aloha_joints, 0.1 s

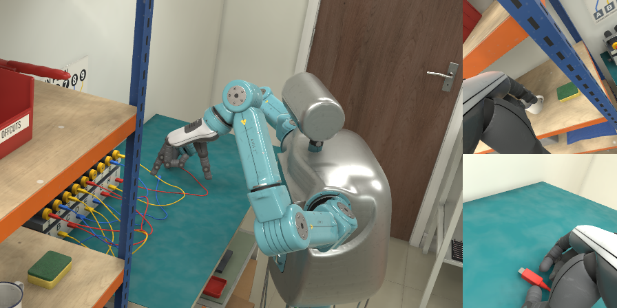R joints 94 82 -118 95 32 -62 154, 461 -629 779, 46 -9 -88, -19 -98 0, 14, tips 17 27 106, 17 67 108, 6 44 73. L joints 130 49 -58 91 85 -115 39, 476 300 1272, 0 0 -100, -100 0 0, 72, tips 15 12 123, 16 -105 124, 6 -44 74. Torso joints 231. Base. Camera 565 1471 1938, -14 -88 -46, -99 9 14
[2.266, 0.859, -1.016, 1.591, 1.479, -2.016, 0.687, 0.75, 0.015, 0.012, 0.123, 0.016, -0.105, 0.124, 0.006, -0.044, 0.074, 1.634, 1.438, -2.060, 1.664, 0.557, -1.083, 2.696, 0.14, 0.017, 0.027, 0.106, 0.017, 0.067, 0.108, 0.006, 0.044, 0.073, 0.231, 0.000, 0.000, 0.000]

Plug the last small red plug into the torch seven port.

[2.266, 0.860, -1.016, 1.592, 1.480, -2.016, 0.687, 0.75, 0.015, 0.012, 0.123, 0.016, -0.106, 0.124, 0.006, -0.044, 0.074, 1.650, 1.491, -2.044, 1.728, 0.549, -1.115, 2.673, 0.14, 0.017, 0.027, 0.106, 0.017, 0.067, 0.108, 0.006, 0.044, 0.075, 0.231, 0.000, 0.000, 0.000]
